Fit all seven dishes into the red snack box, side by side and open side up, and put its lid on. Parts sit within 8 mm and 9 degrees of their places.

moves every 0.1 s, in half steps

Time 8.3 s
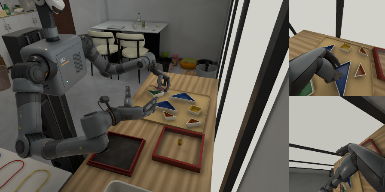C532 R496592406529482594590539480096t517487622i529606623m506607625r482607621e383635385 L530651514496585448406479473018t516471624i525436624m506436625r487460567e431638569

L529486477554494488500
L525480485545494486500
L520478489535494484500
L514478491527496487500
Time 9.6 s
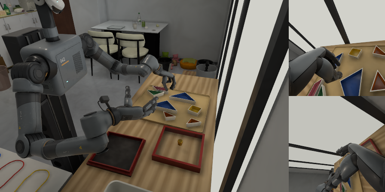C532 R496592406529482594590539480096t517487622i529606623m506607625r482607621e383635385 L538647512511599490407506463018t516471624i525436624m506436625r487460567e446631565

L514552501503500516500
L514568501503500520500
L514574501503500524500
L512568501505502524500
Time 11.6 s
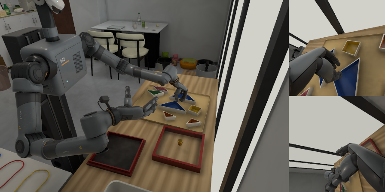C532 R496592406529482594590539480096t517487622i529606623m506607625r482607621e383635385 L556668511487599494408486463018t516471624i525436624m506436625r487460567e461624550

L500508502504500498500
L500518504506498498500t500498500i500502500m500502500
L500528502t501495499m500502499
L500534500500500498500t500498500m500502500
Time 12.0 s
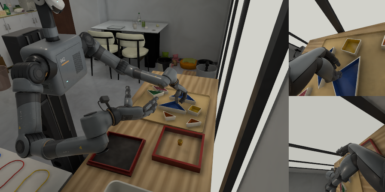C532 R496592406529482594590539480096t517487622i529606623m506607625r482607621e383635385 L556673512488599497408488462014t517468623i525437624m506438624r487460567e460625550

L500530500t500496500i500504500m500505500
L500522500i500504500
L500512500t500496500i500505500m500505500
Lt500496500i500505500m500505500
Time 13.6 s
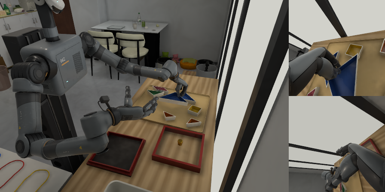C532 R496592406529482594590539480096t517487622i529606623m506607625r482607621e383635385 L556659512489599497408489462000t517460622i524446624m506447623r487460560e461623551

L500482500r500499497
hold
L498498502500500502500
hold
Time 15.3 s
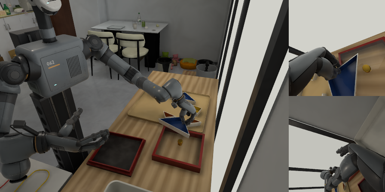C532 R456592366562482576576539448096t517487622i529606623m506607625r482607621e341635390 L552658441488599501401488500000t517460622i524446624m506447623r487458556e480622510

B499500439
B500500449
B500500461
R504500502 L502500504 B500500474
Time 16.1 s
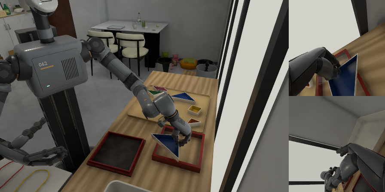C532 R429592352577482562563539433096t517487622i529606623m506607625r482607621e324635397 L538658406489599504403488520000t517460622i524446624m506447623r487458556e482623491

hold
hold
L492496502500506500500
L484492505500514500500
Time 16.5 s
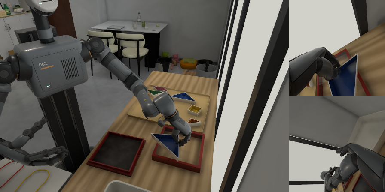C532 R429592352577482562563539433096t517487622i529606623m506607625r482607621e324635397 L537658406489599504403488522000t517460622i524446624m506447623r487458556e482623491

L474488509498524500500
L466486509498530502500
L460488512500534502500
L458488512500538502500
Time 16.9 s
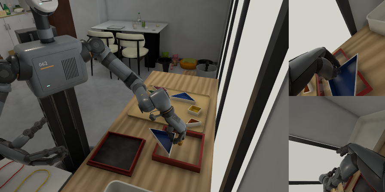C532 R429592352577482562563539433096t517487622i529606623m506607625r482607621e324635397 L531656408489599506410488542000t517460622i524446624m506447623r487458556e482625498

L458490510498538502500
L458492510498538502500
L458494512500538502500
L458494512500538502500
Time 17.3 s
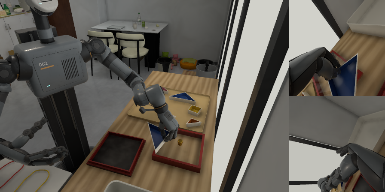C532 R429592352577482562563539433096t517487622i529606623m506607625r482607621e324635397 L521654410491599509426487566000t517460622i524446624m506447623r487458556e482627506

L456494512498538502500
L456496512498538502500i498520490m500516491r500499500e503496532
L458498512500538502500
L458498512500538502500
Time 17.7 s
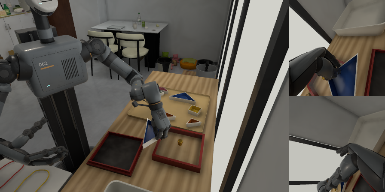C532 R429592352577482562563539433096t517487622i529606623m506607625r482607621e324635397 L513654413492599510445487583000t517460622i524446624m506447624r486457556e482626513

L458498510500538502500
L458498510500538502500
L456498512500538502500
L456498512500538502500
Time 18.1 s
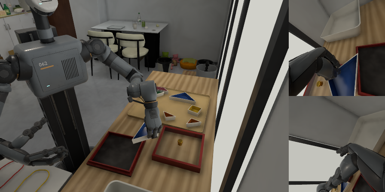C532 R429592352577482562563539433096t517487622i529606623m506607625r482607621e324635397 L504654415495599512471487595000t517460622i524446624m506447624r486457556e482626518

L458498512500536502500
L456498512502536502500
L456498512502538502500
L456500510500538502500
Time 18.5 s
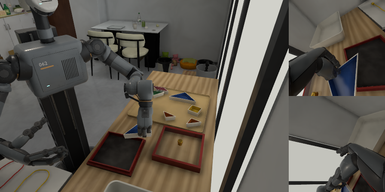C532 R429592352577482562563539433096t517487622i529606623m506607625r482607621e324635397 L493654418498599514503486599000t517460622i524446624m506447624r486457556e483625520

L456500510500538502500
L458498512502538502500
L458498512502538502500
L456500512502538502500
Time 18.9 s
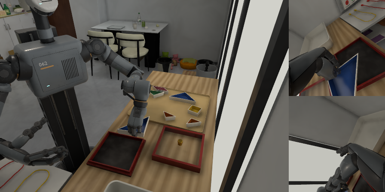C532 R429592352577482562563539433096t517487622i529606623m506607625r482607621e324635397 L484654421501599515531486594000t517460622i524446624m506447624r486457556e483624521

L456500512500538500500
L456500512500538500500
L456504512502538500500
L456506510502538502500
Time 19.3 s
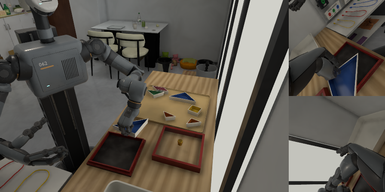C532 R429592352577482562563539433096t517487622i529606623m506607625r482607621e324635397 L476654423504599514553485583000t517460622i524446624m506447624r486457556e484623520

L456508510502538502500
L456512512502538500500
L456518512502538500500
L458524512500538500500
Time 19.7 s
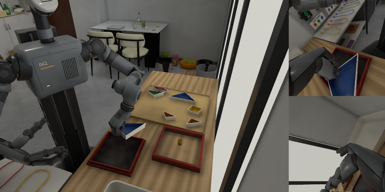C532 R429592352577482562563539433096t517487622i529606623m506607625r482607621e324635397 L465658426509599514577485561000t517460622i524446624m506447624r486457556e484623518

L460528512500536500500
L462530510502532500500
L470524507502524500500
L480518505502516500500
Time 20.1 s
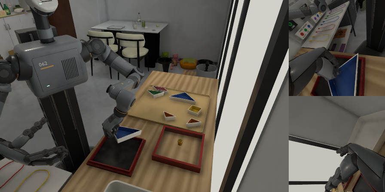C532 R429592352577482562563539433096t517487622i529606623m506607625r482607621e324635397 L458663428511599512589485543000t517460622i524446624m506447624r486457556e484624516

L490508504500508500500
hold
L500498500500500500500
hold
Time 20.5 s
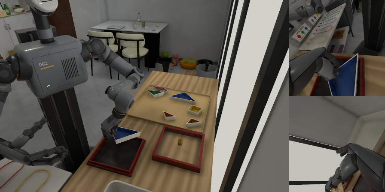C532 R429592352577482562563539433096t517487622i529606623m506607625r482607621e324635397 L456665428512599512591485538000t517460622i524446624m506447624r486457556e483625515

hold
L502502498
L504504496502498500500
L506508494
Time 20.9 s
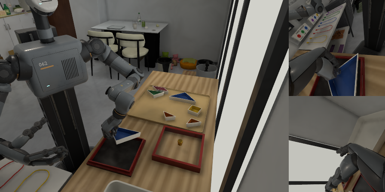C532 R429592352577482562563539433096t517487622i529606623m506607625r482607621e324635397 L457666428512599512591485538000t517460622i524446624m506447624r486457556e483625515

L506512494502498500500
L502516496500498498500
L500520498
L500524500
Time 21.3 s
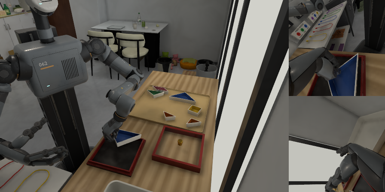C532 R429592352577482562563539433096t517487622i529606623m506607625r482607621e324635397 L458669427512598513591484539000t517460622i524446624m506447624r486457556e483625514

L500528500
L500530504
L498528506
L500520506
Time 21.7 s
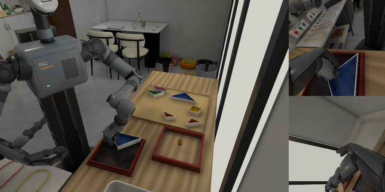C532 R429592352577482562563539433096t517487622i529606623m506607625r482607621e324635397 L458676427512598513591484539000t517460622i524446624m506447624r486457556e481627515

L500510504
L500504504
hold
hold
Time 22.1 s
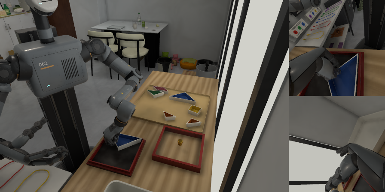C532 R429592352577482562563539433096t517487622i529606623m506607625r482607621e324635397 L458677428512598513591484539000t517460622i524446624m506447624r486457556e481627516

hold
Lt503482493i499511496m500508496
Lt499500500i500501500m500501500
Lt500501500i500499500m500499500
Lt500501500i500498500m500498500
L500502500500500502500t500501499i500498499m500497499
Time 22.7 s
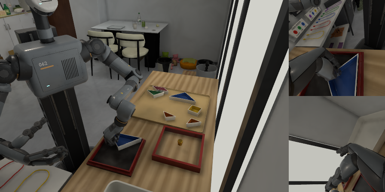C532 R429592352577482562563539433096t517487622i529606623m506607625r482607621e324635397 L458677428512598513591484539001t517463623i524444624m506446624r486457556e481627516

Li500497500m500497500
L500500500t500507500i501492500m500492501r500501504
Lt500508501r500503506
Lt500506501m500494501r500503507
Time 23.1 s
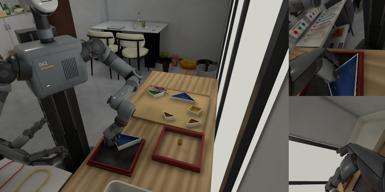C532 R429592352577482562563539433096t517487622i529606623m506607625r482607621e324635397 L458678428511599513591485539015t516469623i525437624m506438624r487459561e481627516

Lr500501506
L500488500r500500504
L500466500r500500503
L508440504500496498500
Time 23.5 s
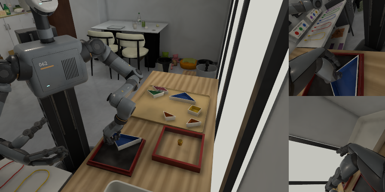C532 R429592352577482562563539433096t517487622i529606623m506607625r482607621e324635397 L458674428511599513591484539018t516471623i525436624m506436625r487460566e482626516

L518418507500490500500
L537416514498480500500
L555434524496470498500
L567460533494464496500e499484560
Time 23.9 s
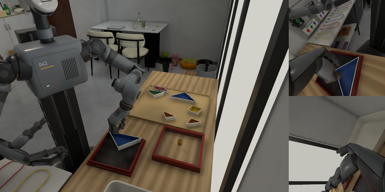C532 R429592352577482562563539433096t517487622i529606623m506607625r482607621e324635397 L465658431511599512584485552018t516471623i525436624m506436625r487460567e485621522

L570480535492464496500
L568492535492464494500
L564498535490464494500
L562500537488464493500
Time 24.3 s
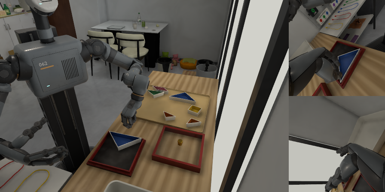C532 R429592352577482562563539433096t517487622i529606623m506607625r482607621e324635397 L482655439511599507563487576018t516471623i525436624m506436625r487460567e482618537

L560502541488464491500
L560502543490464490500
L560500543490464490500
L558500544488464491500
